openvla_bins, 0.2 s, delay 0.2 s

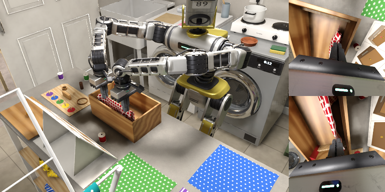R -189 -2 1225, 5 80 59, -70 45 -56, 2. L -83 55 1138, 4 80 59, -69 45 -56, 2. Base. Camera 852, -5 -80 -59

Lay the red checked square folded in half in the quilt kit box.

133 131 137 128 128 128 7 134 131 137 128 128 128 7 128 128 128
